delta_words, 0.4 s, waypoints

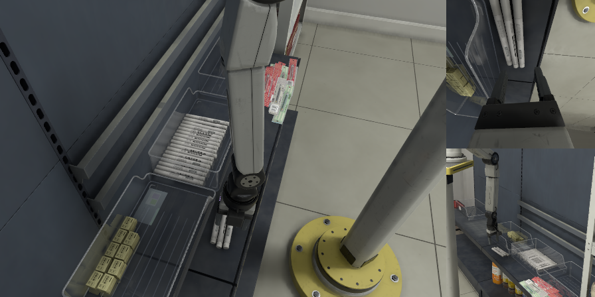R 25 645 355, -12 99 -1, 98 12 -14, 46. Camera 719, 1 75 66, 100 -1 0

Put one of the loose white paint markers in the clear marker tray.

R left 2 down 8 away 2 tipnear 1 cw 3 close 40
